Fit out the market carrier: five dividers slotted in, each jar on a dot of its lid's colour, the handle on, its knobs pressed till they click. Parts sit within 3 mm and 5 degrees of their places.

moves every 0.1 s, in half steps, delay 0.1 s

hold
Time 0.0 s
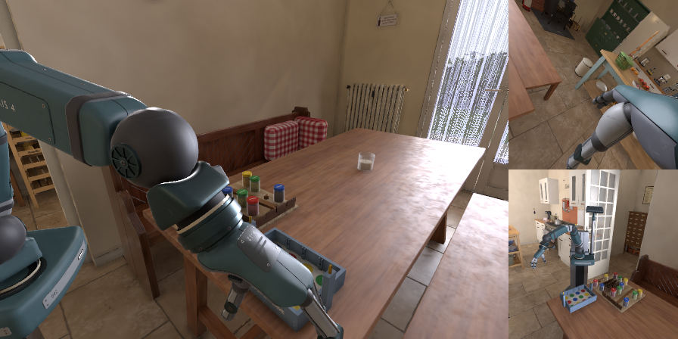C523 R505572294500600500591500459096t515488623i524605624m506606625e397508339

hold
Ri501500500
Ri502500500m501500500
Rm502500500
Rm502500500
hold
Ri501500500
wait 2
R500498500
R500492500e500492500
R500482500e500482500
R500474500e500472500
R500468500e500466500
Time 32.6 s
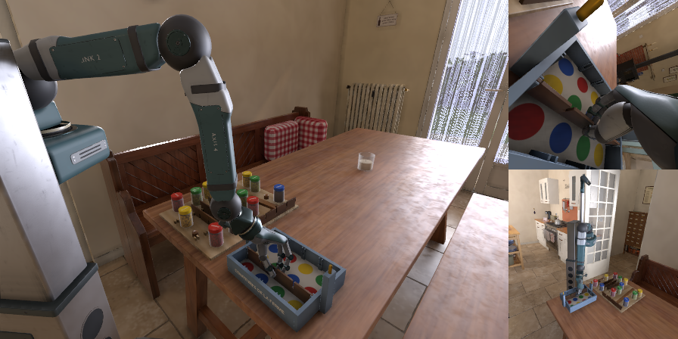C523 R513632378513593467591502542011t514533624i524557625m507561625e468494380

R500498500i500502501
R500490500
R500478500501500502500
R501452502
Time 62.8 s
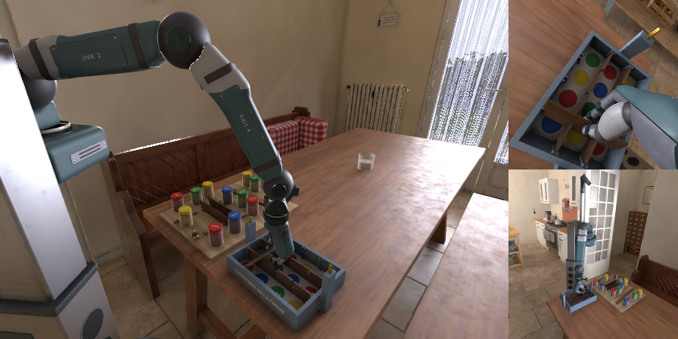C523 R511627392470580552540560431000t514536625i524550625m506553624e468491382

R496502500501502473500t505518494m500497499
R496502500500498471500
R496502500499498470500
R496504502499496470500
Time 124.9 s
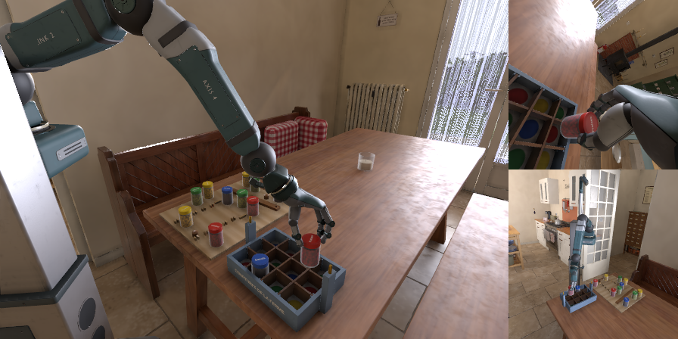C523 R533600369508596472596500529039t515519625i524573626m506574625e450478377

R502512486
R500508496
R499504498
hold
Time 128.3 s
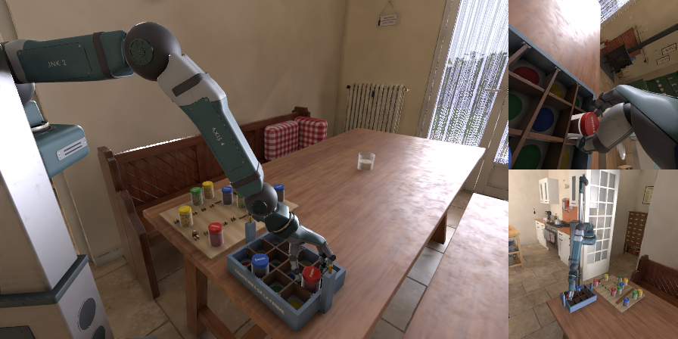C523 R533622366508595471596500528051t515514624i524580626m506580625e455496375

R498432505
R490420525503498501500
R477420549504498500500
R463440573509498500500
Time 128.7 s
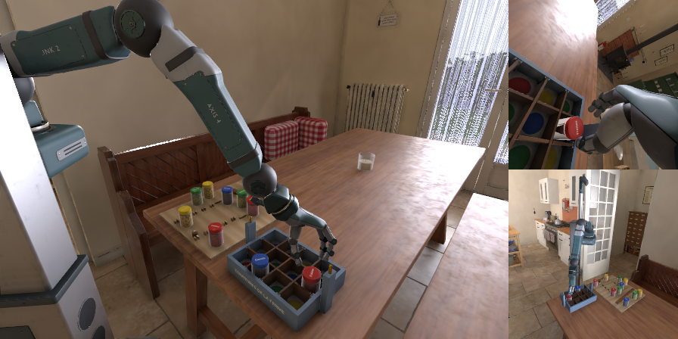C523 R533609369509596472596500528051t515514624i524580626m506580625e452485376

R453468588510496502500
R448490595510496502500
R443500595512496501500
R439502595512496501500
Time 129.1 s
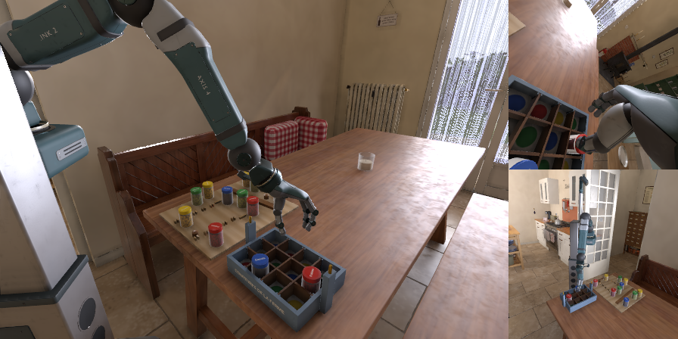C523 R523601386509597478595498530051t515514624i524580626m506580625e448473384

R435502592512496503500
R432502590512496503500
R426504586512496503500
R422504583512496503500
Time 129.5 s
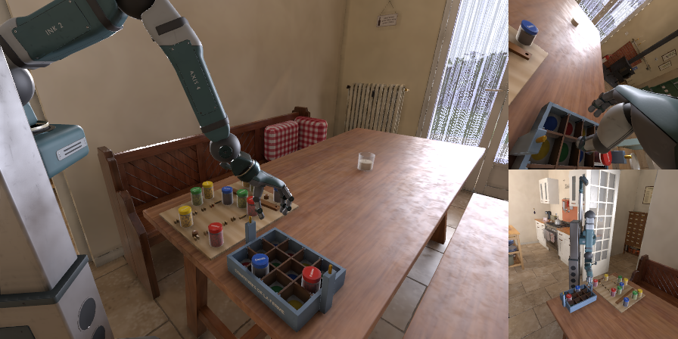C523 R510601405508599487594496533051t515514624i524580626m506580625e445469394

R419504580512496503500
R414504576512496506500
R412504570512496506500
R409502565512496506500
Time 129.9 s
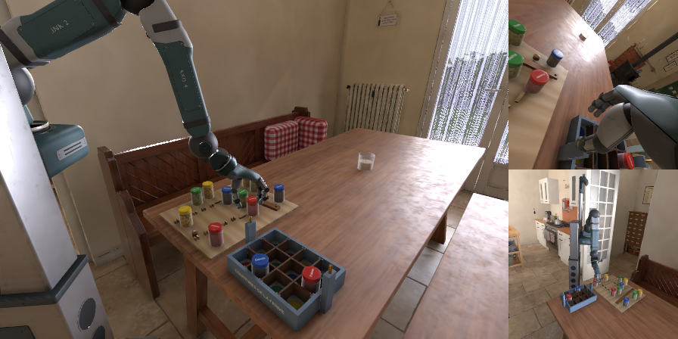C523 R493602421506600495594496535051t515514624i524580626m506580625e441466403

R406504562512496506500
R401504558512496507500
R399504552512496507500
R395504545512496507500
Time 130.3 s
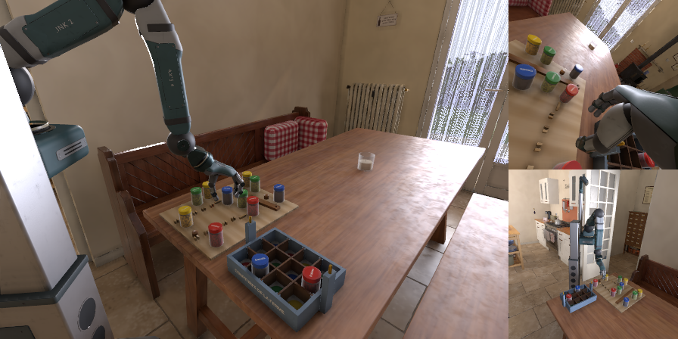C523 R473603433502600504593496537051t515514624i524580626m506580625e437464413

R393504540512496507500
R392504533513496509500
R395508525511496510500
R410520516509496509500
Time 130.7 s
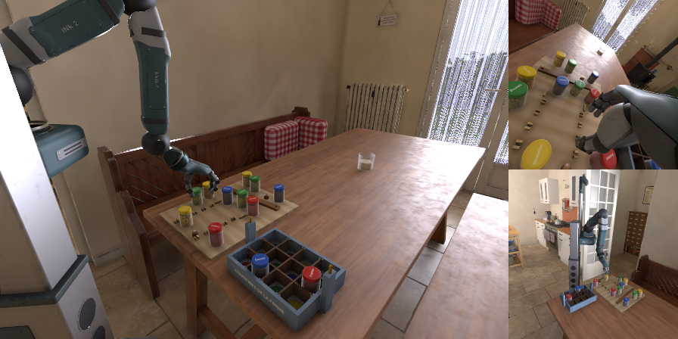C523 R451603441497599513592498540051t515514624i524580626m506580625e432464422

R432530510507498506500
R461534507
R485530505
R497520504501500502500
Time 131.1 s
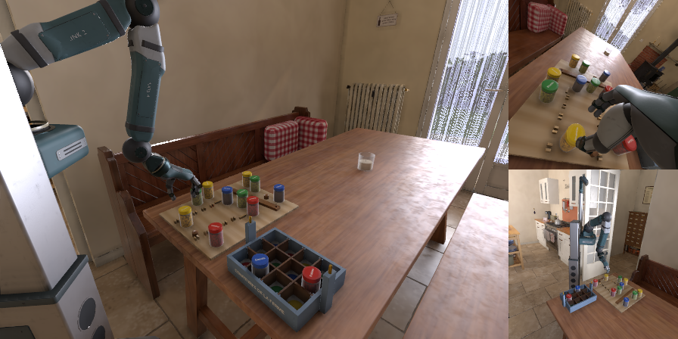C523 R437608444493598518591499541051t515514624i524580626m506580625e431471431

R501510502
R500506500
hold
hold
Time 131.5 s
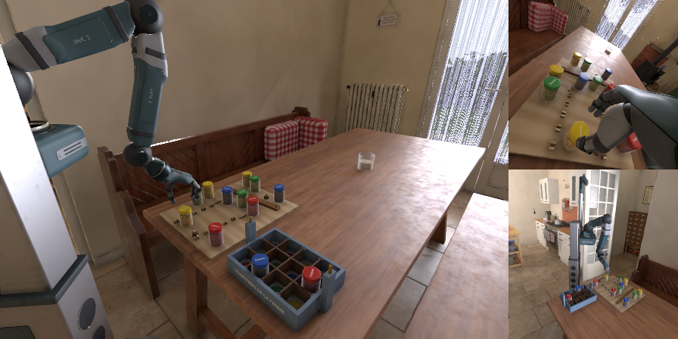C523 R437611444492598518591500541051t515514624i524580626m506580625e432475432

hold
hold
R500508500
R500518500
R500530500
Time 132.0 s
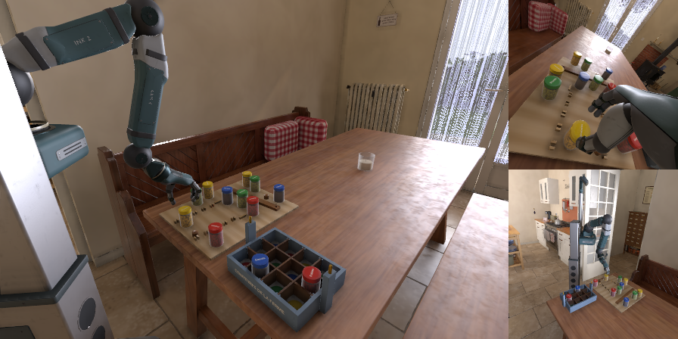C523 R436613444492598518591500541051t515514624i524580626m506580625e432475432

R498536501
R497536499
R500530500
R500522500
